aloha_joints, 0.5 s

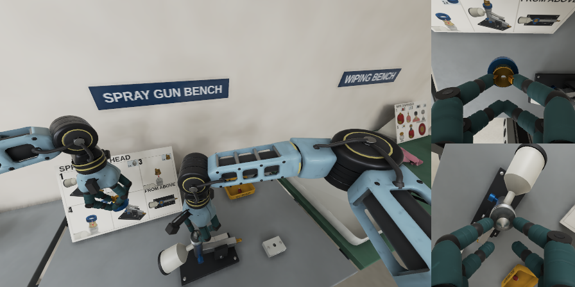R joints 103 15 -100 105 -80 80 -137, 376 23 187, 0 0 -100, 69 72 0, 23, tips 18 -20 131, 19 20 131, -19 20 131, -19 -20 131. L joints 132 61 -124 113 -71 87 -30, 428 267 260, 0 0 -100, 25 -97 0, 18, tips 19 17 130, 19 -17 130, -19 -4 125, -19 5 125. Torso joints 761. Base. Camera 143 -4 632, 84 -6 -54, -7 -100 0
[2.308, 1.070, -2.160, 1.980, -1.235, 1.512, -0.515, 0.16, 0.019, 0.017, 0.130, 0.019, -0.017, 0.130, -0.019, -0.004, 0.125, -0.019, 0.005, 0.125, 1.799, 0.253, -1.753, 1.834, -1.393, 1.395, -2.399, 0.21, 0.018, -0.020, 0.131, 0.019, 0.020, 0.131, -0.019, 0.020, 0.131, -0.019, -0.020, 0.131, 0.761, 0.000, 0.000, 0.000]

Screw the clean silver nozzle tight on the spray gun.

[2.309, 1.070, -2.160, 1.980, -1.236, 1.513, -0.515, 0.03, 0.019, -0.014, 0.114, 0.017, 0.028, 0.093, -0.019, 0.025, 0.102, -0.019, -0.025, 0.101, 1.799, 0.253, -1.753, 1.834, -1.393, 1.394, -2.398, 0.14, 0.018, -0.017, 0.131, 0.019, 0.015, 0.131, -0.019, 0.010, 0.131, -0.019, -0.010, 0.131, 0.761, 0.000, 0.000, 0.000]
